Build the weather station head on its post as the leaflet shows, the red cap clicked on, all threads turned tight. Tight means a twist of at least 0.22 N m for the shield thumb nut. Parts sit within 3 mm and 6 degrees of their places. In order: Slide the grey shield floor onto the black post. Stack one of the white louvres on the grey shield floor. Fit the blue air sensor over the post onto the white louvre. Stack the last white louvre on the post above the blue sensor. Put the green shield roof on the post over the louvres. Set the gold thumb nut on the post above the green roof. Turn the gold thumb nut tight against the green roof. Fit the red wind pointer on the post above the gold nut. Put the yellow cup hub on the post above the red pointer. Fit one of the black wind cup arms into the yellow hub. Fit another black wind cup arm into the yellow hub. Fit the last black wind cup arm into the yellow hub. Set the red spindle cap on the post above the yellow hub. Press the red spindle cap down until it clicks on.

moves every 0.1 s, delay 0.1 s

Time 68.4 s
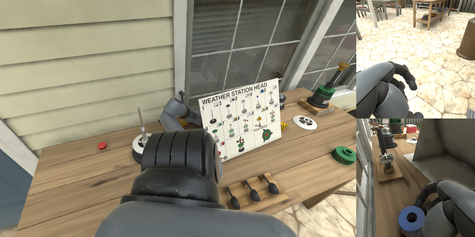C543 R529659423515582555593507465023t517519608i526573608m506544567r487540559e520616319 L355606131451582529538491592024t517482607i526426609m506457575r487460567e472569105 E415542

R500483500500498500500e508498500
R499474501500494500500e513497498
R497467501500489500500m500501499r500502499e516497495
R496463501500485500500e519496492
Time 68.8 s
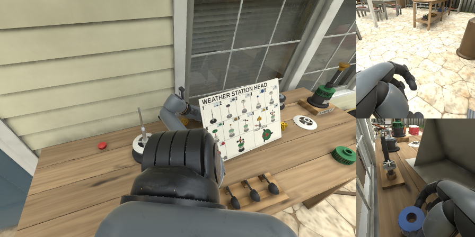C543 R529651423513582556595506469023t517519608i526572608m506544564r487541557e523615318 L355606131451582529538491592024t517482607i526426609m506457575r487460567e473569105 E415542

R494461501500482500500e521495492
R491461501500481500500e520494494
R489462499500481500500e519493495
R489462498500481500500e518492495
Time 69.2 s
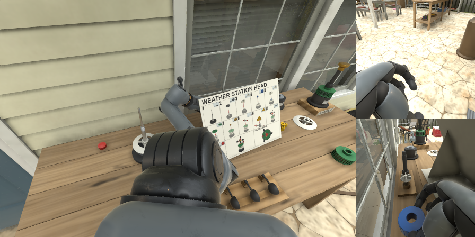C543 R526634423499582557600507493023t517519608i526572608m506545564r486543556e532613316 L355606131451582529538491592024t517482607i526426609m506457575r487460567e472569105 E415542

R490464496500481500500e518492495
R490465494500481500500e517492495
R491466493500481500500e517492495
R492468492500482500500e516491495
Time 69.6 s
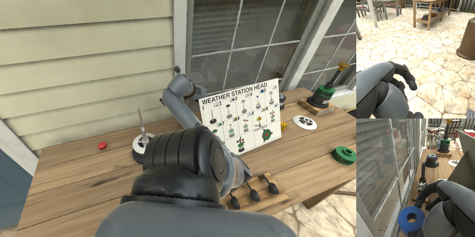C543 R521618422483582555597506522023t517519608i526572608m506545564r486543556e540610313 L355606131451582529538491592024t517482607i526426609m506457575r487460567e472569105 E415542

R493470490499482501500e516491494
R493470489499481501500
R493470489500481500500
R494471488500481500500
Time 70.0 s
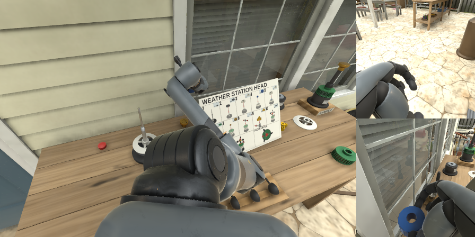C543 R517605417468582547588507548023t517519608i526572608m506545564r486543556e547606311 L355606131451582529538491592024t517482607i526426609m506457575r487460567e472569105 E415542

R494472488500481500500
R494473487500481500500e514489496
R494473486500481501500e514488496
R495473486500481501500
